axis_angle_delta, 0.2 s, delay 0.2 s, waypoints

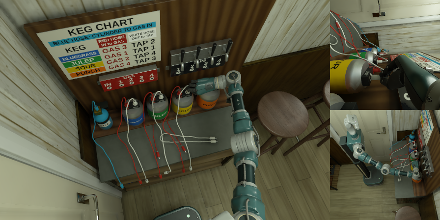R 702 -270 1052, 64 46 -62, -34 89 32, 0, tips 12 34 125, 24 48 125, 6 51 125, -10 40 62, -22 39 56. Base. Camera 185 48 2057, 40 -14 -91, -34 -94 0

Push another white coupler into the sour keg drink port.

position: 0.1 0.0 -0.7; rotation: -0.62 0.76 -0.20 0.9; gripper: 0.0; thumb: 0.4 1.1 -0.3; index: -0.1 -0.3 -0.2; middle: 0.0 -0.4 -0.2; ring: 0.0 0.0 0.1; little: 0.0 0.0 0.1
base: 0.0 0.0 0.0
